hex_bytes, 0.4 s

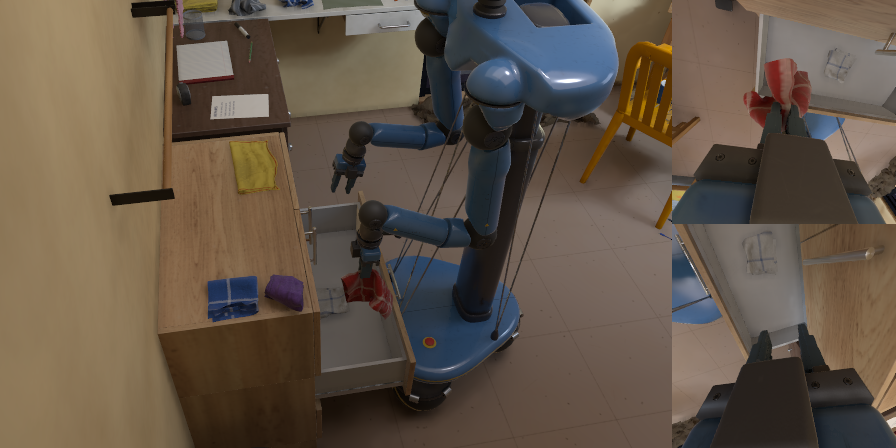R 27 1370 1542, -26 96 -5, -95 -27 -17, 40. L 92 1347 1161, -6 100 -1, -17 0 98, 12. Base. Camera 2124, 1 71 71, 100 -1 0

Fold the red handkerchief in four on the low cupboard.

7FF87B64480080080093381D802639800800800EE9800800800
